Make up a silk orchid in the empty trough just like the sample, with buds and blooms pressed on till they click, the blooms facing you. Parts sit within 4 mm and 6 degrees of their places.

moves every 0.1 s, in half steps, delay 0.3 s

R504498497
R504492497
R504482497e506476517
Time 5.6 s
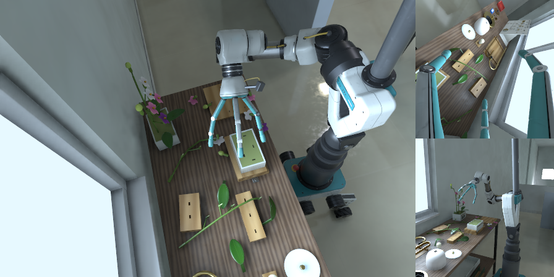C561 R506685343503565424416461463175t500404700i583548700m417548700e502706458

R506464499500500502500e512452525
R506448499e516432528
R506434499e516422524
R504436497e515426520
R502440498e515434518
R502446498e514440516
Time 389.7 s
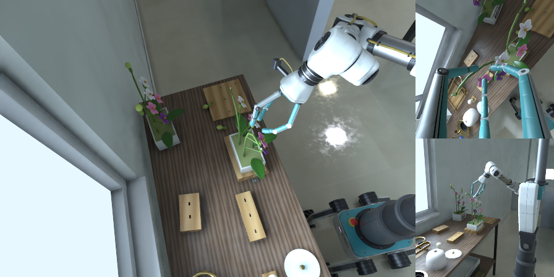C561 R520678359448584488581553523034t500477699i520512700m480512699e597668435

B536453499
B533458499
B528464500
B521472500
B514480500
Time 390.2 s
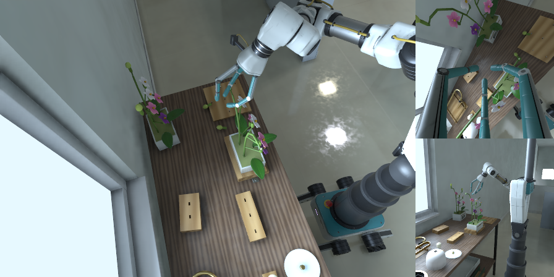C561 R494679384448585488582553522034t500477699i520512700m480512699e571668458

B507491500
hold
hold
hold
hold
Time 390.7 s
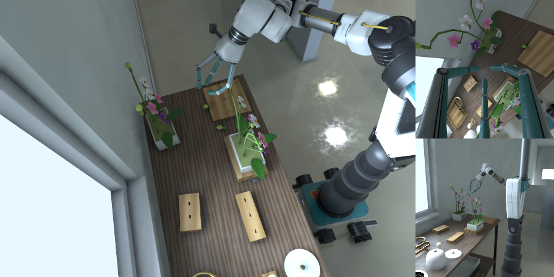C561 R481679395448584488582553522034t500477699i520512700m480512699e557668468

hold
hold
hold
hold
hold
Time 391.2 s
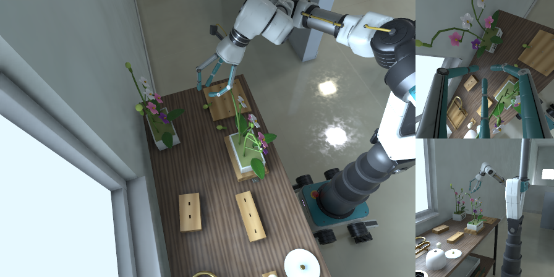C561 R482678394448584488581553522034t500477699i520512700m480512699e558668468

R501546506496502486500
R498594516490506473500
R496632527486508462500
R494642529486508460500
R494644529486508458500
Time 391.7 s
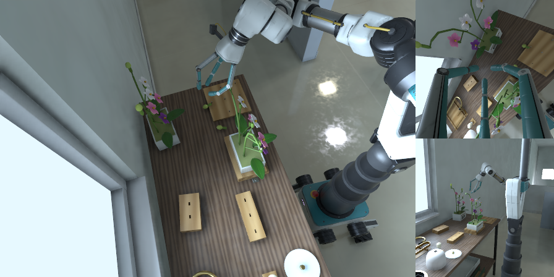C561 R482680395449585488582552522034t500477699i520512700m480512699e558668469

R494646527488510457500
R494646527490510459500
R496648527492510459500
R496648527492510459500
R496646527492510459500
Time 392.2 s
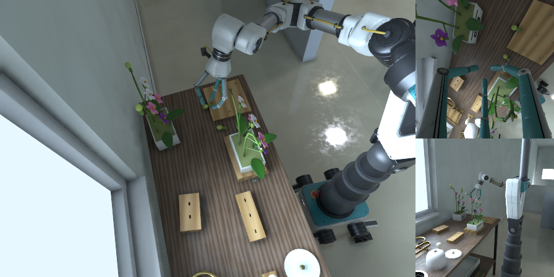C561 R482710400475595481595527512034t500477699i520512700m480512699e564674471

R495636525494510460500
R497618521497508466500
R498588514498506474500
R499560510499504482500
R501532506
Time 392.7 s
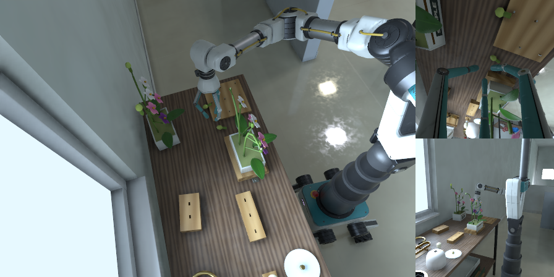C561 R482742406504597475600497505034t500477699i520512700m480512699e561683464

R502514502
hold
hold
hold
hold
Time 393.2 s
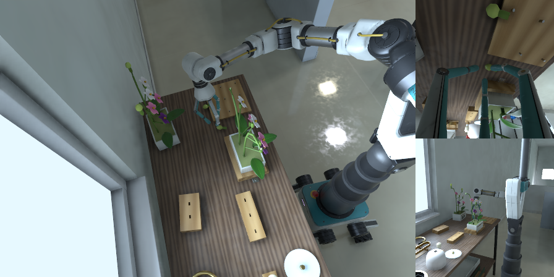C561 R482755408516595474599483502034t500477699i520512700m480512699e558688459

hold
R502496500
R500496502
hold
hold
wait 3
